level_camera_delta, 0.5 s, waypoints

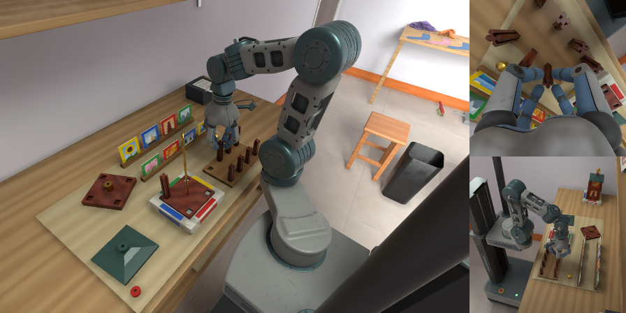R -6 547 650, 0 100 0, -55 0 -83, 29, tips 0 -23 158, 24 0 157, 0 24 157, -24 0 157. Base. Camera 655, 5 68 73, 100 -8 0

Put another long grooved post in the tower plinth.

R500500500500500500482t500511500i491500500m500493500r507500500 B500500500
